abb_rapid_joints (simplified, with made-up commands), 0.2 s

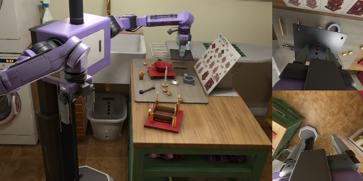R joints 148 97 60 122 -12 -157 110, 352 -412 310, 0 0 -100, -21 -98 0, 94. L joints 131 105 60 92 -57 -124 56, 358 630 175, 0 1 -100, 42 -91 -1, 59. Torso joints 824. Base. Camera 873 -1079 851, -38 79 -48, 89 45 4
T_ROB_R: MoveAbsJ [147.6,96.5,60.1,122.4,-11.7,-156.9,109.6], v10, fine, tool0;
T_ROB_R: g_MoveTo 94.0;
T_ROB_L: MoveAbsJ [130.7,105.4,59.7,92.0,-57.3,-123.9,56.4], v10, fine, tool0;
T_ROB_L: g_MoveTo 59.1;
Set_torso [824.2];
Set_base [0.0,0.0,0.0];

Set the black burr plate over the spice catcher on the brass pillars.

T_ROB_R: MoveAbsJ [147.6,97.0,60.2,122.4,-11.6,-157.3,109.7], v10, fine, tool0;
T_ROB_L: MoveAbsJ [128.4,104.0,60.0,101.9,-54.2,-123.2,65.3], v300, fine, tool0;
T_ROB_L: g_MoveTo 67.4;
